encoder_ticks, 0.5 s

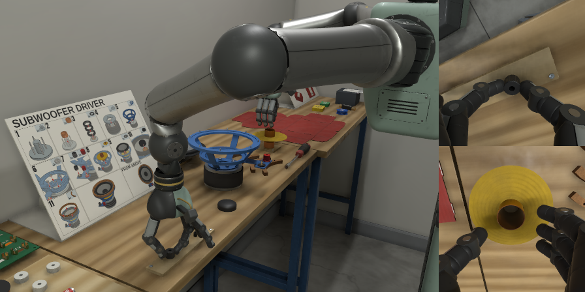R joints 105 56 -117 94 -76 8 37, 532 -383 964, -1 0 -100, 0 100 0, 57, tips 0 -38 145, 23 37 147, 0 36 147, -23 36 147. L joints 98 71 -121 107 -67 -4 4, 432 422 878, -1 0 -100, 51 86 0, 15, tips 0 17 144, 23 -86 141, 0 -15 146, -23 -88 140. Torso joints 785. Base. Camera -15 1076 1380, 43 -84 -32, -88 -47 3
3242,2682,720,3116,1187,2137,2469,57,0,-38,145,23,37,147,0,36,147,-23,36,147,3166,2855,667,3270,1287,2001,2093,15,0,17,144,23,-86,141,0,-15,146,-23,-88,140,785,0,0,2048

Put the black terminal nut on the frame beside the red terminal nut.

3242,2682,719,3115,1187,2137,2467,56,0,-38,145,23,36,147,0,37,147,-23,37,147,3232,2832,740,3386,1164,2038,2294,0,0,10,142,23,-79,145,0,-4,142,-23,-81,144,785,0,0,2048
